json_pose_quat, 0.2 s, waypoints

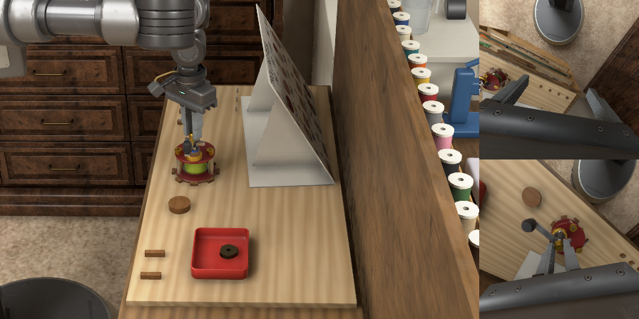R 465 -240 1002, 0 0 -100, -58 81 0, 18. L 307 77 1149, 0 0 -100, 0 100 0, 110. Base. Camera 243 -1721 1912, 18 82 -55, 98 -22 -1
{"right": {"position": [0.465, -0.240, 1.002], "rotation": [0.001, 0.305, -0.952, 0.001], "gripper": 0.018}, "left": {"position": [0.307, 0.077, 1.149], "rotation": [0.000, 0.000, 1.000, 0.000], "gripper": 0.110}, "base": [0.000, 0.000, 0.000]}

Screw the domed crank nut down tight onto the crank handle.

{"right": {"position": [0.466, -0.241, 1.002], "rotation": [0.000, 0.296, -0.955, 0.001], "gripper": 0.007}}
